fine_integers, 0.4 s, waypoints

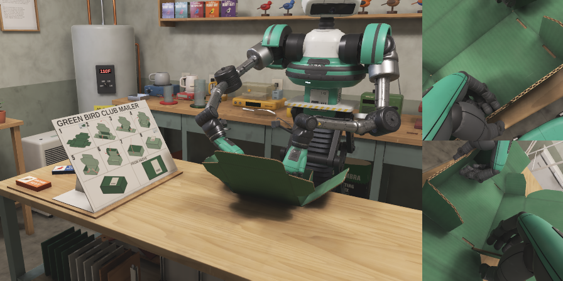R 576 -118 54, 15 2 -99, -8 100 1, 31, tips 15 24 125, 21 70 125, 4 70 125, -12 71 122, -28 72 109. L 429 27 20, -43 -14 -89, -90 2 43, 17, tips 15 -28 124, 21 -59 125, 4 -60 122, -12 -59 121, -27 -61 109. Base. Camera 1620 444 522, -82 -51 -28, -53 85 0
57599,-11829,5358,-1171,29864,207,3097,1510,2401,12471,2103,6985,12544,398,7012,12514,-1226,7063,12206,-2775,7231,10892,42860,2691,2036,19263,-19107,-2912,1666,1461,-2789,12447,2060,-5917,12459,439,-5994,12232,-1215,-5853,12117,-2749,-6067,10937,0,0,0

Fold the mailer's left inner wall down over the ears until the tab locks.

57692,-11845,5334,-1168,29874,208,1324,1521,3372,12474,2102,6074,12549,400,6102,12518,-1226,5966,12147,-2785,6318,10895,42498,2750,1211,19164,-18960,-3128,1975,1510,-2896,12506,2069,-6321,12527,402,-6503,12497,-1221,-5890,12132,-2742,-6063,10938,-12,-1,1
